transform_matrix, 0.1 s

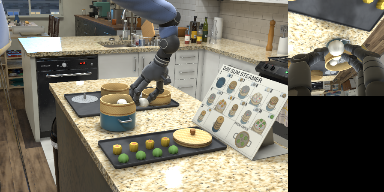R 756 -375 156, -30 29 -91, -89 -43 15, 38, tips 0 -32 176, 15 32 178, -15 27 178. Base. Camera 502 -1705 583, 18 94 -29, 98 -18 3
matrix: 0.348 -0.889 -0.298 0.756 -0.854 -0.431 0.290 -0.375 -0.387 0.153 -0.909 0.156; gripper: 0.038; thumb: 0.000 -0.032 0.176; index: 0.015 0.032 0.178; middle: -0.015 0.027 0.178
base: 0.000 0.000 0.000

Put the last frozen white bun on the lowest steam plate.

matrix: 0.436 -0.810 -0.393 0.725 -0.772 -0.561 0.300 -0.340 -0.463 0.173 -0.869 0.174; gripper: 0.024; thumb: 0.000 -0.028 0.176; index: 0.015 0.028 0.177
base: 0.000 0.000 0.001
